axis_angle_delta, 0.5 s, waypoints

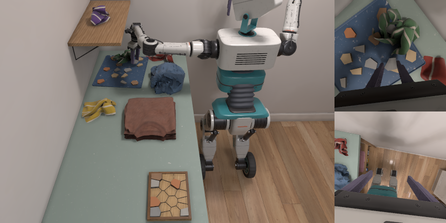R 371 -30 374, 0 0 -100, 0 -100 0, 128. L 358 671 50, 8 13 -99, 84 -54 0, 46. Base. Camera -1327 529 1060, 74 -4 -67, -5 -100 0

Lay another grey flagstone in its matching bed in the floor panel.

right position: 0.0 0.0 0.0
left position: -7.6 -2.7 5.0; rotation: -0.02 0.00 1.00 41.5; gripper: 3.6
base: 0.0 0.0 0.0
